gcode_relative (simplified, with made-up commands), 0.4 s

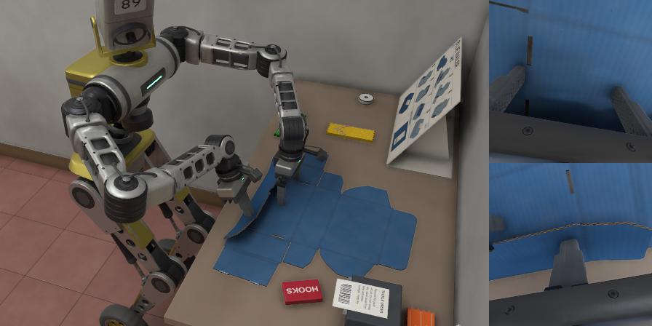R 440 -114 48, 35 3 -94, 2 -100 -3, 0. L 495 50 15, 1 0 -100, -1 -100 0, 109. Base. Camera 832 -993 985, -32 71 -63, 91 41 -1

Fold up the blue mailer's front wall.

T1 G91 G1 X-51.1 Y-36.6 Z17.1 A6.0 B10.9 C1.8 S0.4
T2 G91 G1 X0.0 Y0.0 Z0.0 A0.0 B0.0 C0.0 S110.0
